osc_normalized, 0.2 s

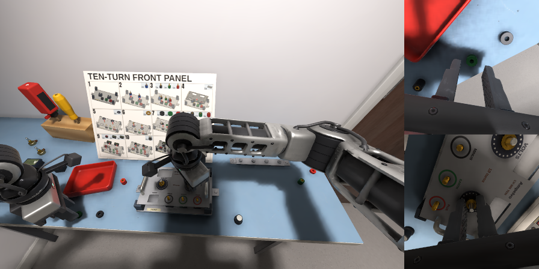R 330 36 56, 1 0 -100, 79 61 1, 14. L 260 350 43, 0 0 -100, -74 -68 0, 31. Base. Head 0 46. Camera 121 0 473, 70 0 -72, 0 -100 0

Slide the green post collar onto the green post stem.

[0.001, 0.001, -0.006, -0.002, 0.001, -0.369, 0.47, 0.000, 0.000, 0.000, 0.000, 0.000, 0.000, 0.43, 0.000, 0.000, 0.000, 0.000, 0.000]
